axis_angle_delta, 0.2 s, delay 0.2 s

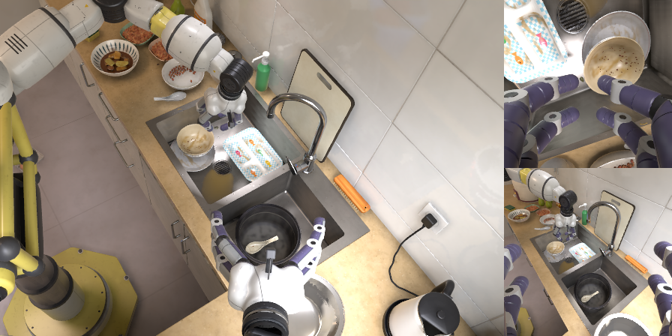R 711 -316 685, 31 84 -45, 95 -32 6, 202, tips 29 -117 235, 29 116 235, -29 116 235, -29 -116 235. L 759 364 193, -14 20 -97, -99 3 15, 28, tips 29 27 235, 29 -27 235, -29 -27 234, -29 27 235. Camera 489 -672 1648, 21 47 -86, 96 -26 9

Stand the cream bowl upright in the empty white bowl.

right position: 0.0 0.0 0.0; rotation: -0.91 0.41 0.05 0.2; index: 0.0 0.0 0.0; middle: 0.0 0.0 0.0; ring: 0.0 0.0 0.0
left position: -2.3 -0.1 7.3; rotation: -0.03 -0.98 -0.17 23.0; thumb: 0.0 0.0 0.0; index: 0.0 0.0 0.0; middle: 0.0 0.0 0.0; ring: 0.0 0.0 0.0
